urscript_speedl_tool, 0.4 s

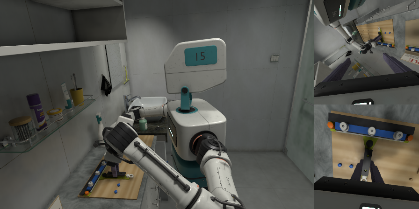R -287 721 915, 0 100 0, 13 0 99, 27. L -169 342 617, -28 48 83, -32 77 -55, 128. Base. Camera 765, -2 33 94, 100 7 0

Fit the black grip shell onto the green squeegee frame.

speedl(in_tool([-0.001, 0.000, 0.022, 0.00, 0.00, 0.00]), a=5) # right
rq_move(217) # right
speedl(in_tool([0.000, 0.000, 0.000, 0.00, 0.00, 0.00]), a=5) # left
rq_move(0) # left
set_base([0.000, 0.000, 0.000])
